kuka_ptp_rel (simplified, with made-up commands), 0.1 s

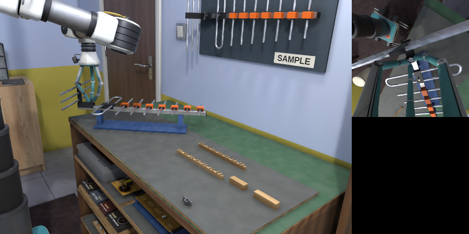R joints 70 17 -90 118 74 -99 105, 395 47 126, -5 -11 -99, 100 -8 -4, 15, tips 0 -13 198, 22 3 199, -6 4 196. Torso joints 486. Base. Camera -57 -1120 453, 58 75 -32, 79 -61 2

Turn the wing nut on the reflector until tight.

PTP_REL {A1 0.00, A2 -0.06, A3 0.00, A4 -0.05, A5 0.00, A6 -0.02, A7 0.01}
GRIP(0.4)
SET_thumb({thumb_x 0.0, thumb_y -2.6, thumb_z 0.1})
SET_index({index_x 2.0, index_y 1.1, index_z 1.0})
SET_middle({middle_x -2.7, middle_y 1.2, middle_z 1.2})
